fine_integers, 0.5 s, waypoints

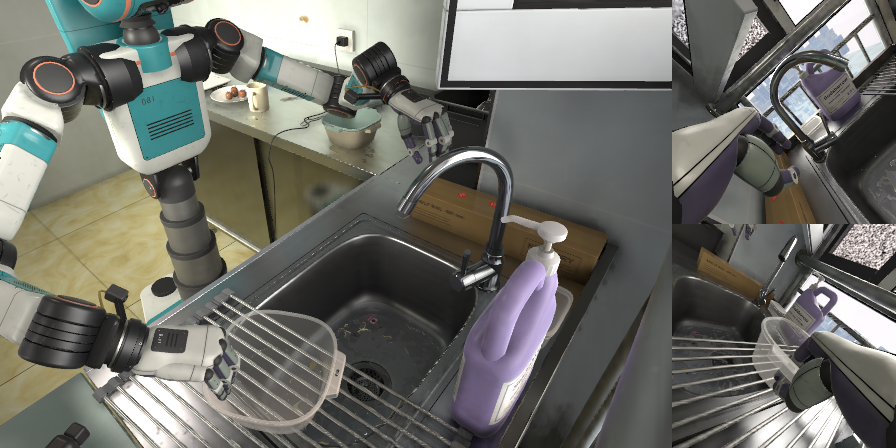R 611 -279 80, 16 28 -95, 66 68 31, 0, tips 15 40 121, 21 53 120, 5 49 122, -12 47 119, -27 49 106. L 617 236 218, 37 -7 -93, -91 16 -38, 27, tips 15 -27 122, 21 -69 123, 4 -69 123, -13 -69 120, -28 -71 108. Camera 983 -441 615, -54 60 -60, 76 65 -3
61085,-27877,8030,11321,28393,4927,0,1480,4026,12096,2082,5263,12043,497,4877,12220,-1220,4659,11910,-2684,4940,10587,61674,23647,21789,-18441,21929,-4296,2715,1492,-2655,12221,2126,-6862,12293,416,-6878,12269,-1281,-6914,11954,-2769,-7091,10764

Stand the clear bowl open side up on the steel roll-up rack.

61145,-28982,4786,11013,27960,4816,0,1669,7820,9593,1869,2653,10567,500,3633,11452,-1169,4455,11753,-2606,4778,10506,61686,23670,21782,-18440,21924,-4298,2734,1495,-2689,12187,2123,-6867,12292,420,-6811,12262,-1277,-6848,11951,-2770,-7095,10763
